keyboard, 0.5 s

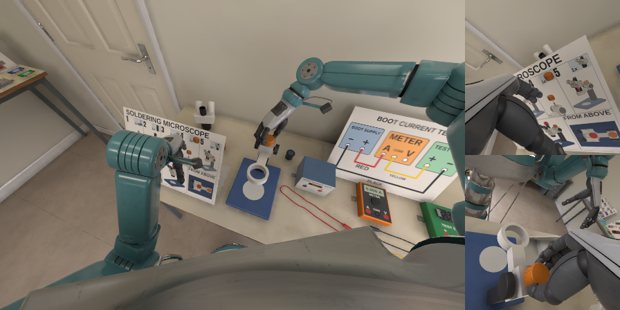R 128 420 360, 0 100 0, -90 0 -44, 29, tips 13 24 124, 22 68 125, 4 68 125. L -154 405 255, 0 100 0, 16 0 -99, 96, tips 15 12 123, 21 -106 124, 4 -106 125. Base. Camera 648, 0 82 57, 100 0 0

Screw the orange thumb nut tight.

R> e13 x15 thumb 1 -1 0
